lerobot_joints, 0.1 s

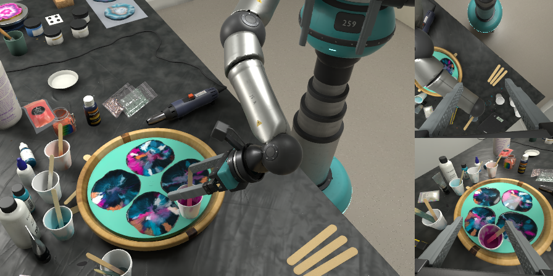R joints 89 12 -109 47 62 -106 -43, 536 -268 149, -3 -77 -64, -97 18 -16, 80. L joints 138 -3 -114 54 143 -101 51, 398 -50 429, 0 0 -100, 0 100 0, 80. Torso joints 212. Camera 1021 -92 825, -66 -18 -73, -27 96 0
{"right_j1.pos": 88.6, "right_j2.pos": 12.0, "right_j3.pos": -108.8, "right_j4.pos": 46.6, "right_j5.pos": 62.0, "right_j6.pos": -105.9, "right_j7.pos": -42.8, "right_grip.pos": 100, "left_j1.pos": 138.4, "left_j2.pos": -2.5, "left_j3.pos": -114.3, "left_j4.pos": 54.0, "left_j5.pos": 142.9, "left_j6.pos": -101.2, "left_j7.pos": 50.9, "left_grip.pos": 100, "t1.pos": 211.7}

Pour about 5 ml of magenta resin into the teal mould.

{"right_j1.pos": 84.1, "right_j2.pos": 6.2, "right_j3.pos": -107.2, "right_j4.pos": 42.9, "right_j5.pos": 58.2, "right_j6.pos": -106.7, "right_j7.pos": -48.0, "right_grip.pos": 100, "left_j1.pos": 138.4, "left_j2.pos": -2.5, "left_j3.pos": -114.3, "left_j4.pos": 54.0, "left_j5.pos": 142.9, "left_j6.pos": -101.2, "left_j7.pos": 50.9, "left_grip.pos": 100, "t1.pos": 211.5}
